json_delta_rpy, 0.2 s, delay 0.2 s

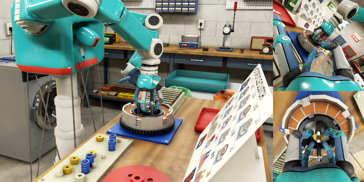R 456 -212 925, 0 -1 -100, -99 11 0, 37, tips 0 -25 123, 25 0 123, 0 25 123, -25 0 123. L 388 -44 979, 52 -85 1, 0 2 100, 12, tips 0 13 123, 96 0 109, 0 -13 123, -93 0 111. Base. Camera 657 -1074 1242, -26 92 -28, 96 28 2

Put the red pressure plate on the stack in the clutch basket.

{"right": {"position": {"x": 0.8, "y": -2.9, "z": 36.7}, "grip": 0.33, "thumb": {"thumb_x": 0.0, "thumb_y": -2.5, "thumb_z": 0.1}, "index": {"index_x": 1.6, "index_y": 0.0, "index_z": 0.0}, "middle": {"middle_x": 0.0, "middle_y": 1.4, "middle_z": -0.1}, "ring": {"ring_x": -1.5, "ring_y": 0.0, "ring_z": -0.1}}}
